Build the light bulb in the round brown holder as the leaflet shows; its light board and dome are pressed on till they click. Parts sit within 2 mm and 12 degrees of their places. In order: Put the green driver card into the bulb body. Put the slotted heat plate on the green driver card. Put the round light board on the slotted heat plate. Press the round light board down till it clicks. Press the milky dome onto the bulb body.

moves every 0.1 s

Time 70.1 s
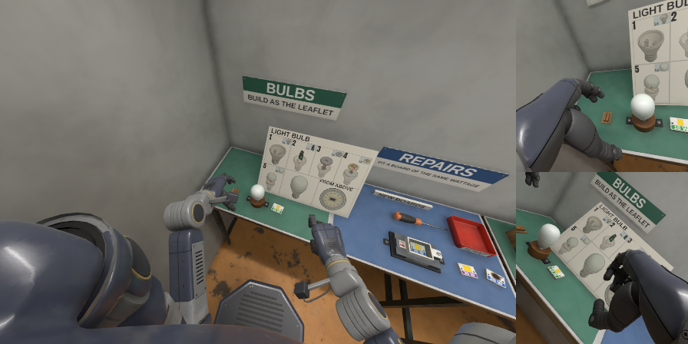C551 R541635300497588547495453588020t516522606i517571607m506544574r490540566l478539559e579605182 L476628332535591521513518402088t515505624i524402626m506402625r490459565l478460559e470623228

hold
hold
Ll501501500
hold
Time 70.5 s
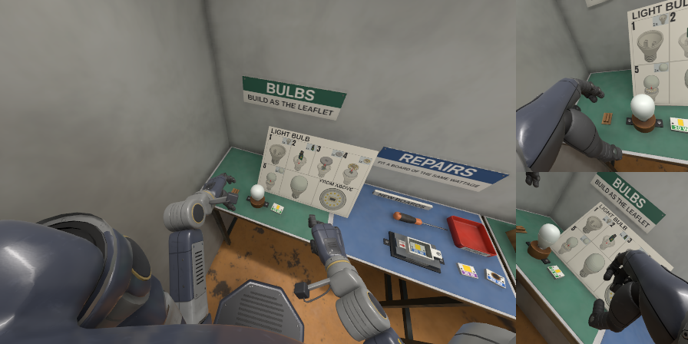C551 R541635300497588547495453588020t516522606i517571607m506544574r490540566l478539559e579605182 L476628332535591522513518402088t515505624i524402626m506402625r490460566l479461559e470623228

hold
hold
hold
hold
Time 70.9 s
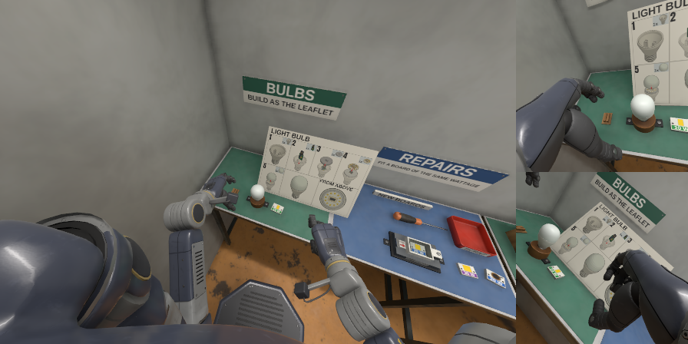C551 R541635300497588547495453588020t516522606i517571607m506544574r490540566l478539559e579605182 L476628332535591521513518402088t515505624i524402626m506402625r490460566l479461559e470623228

done
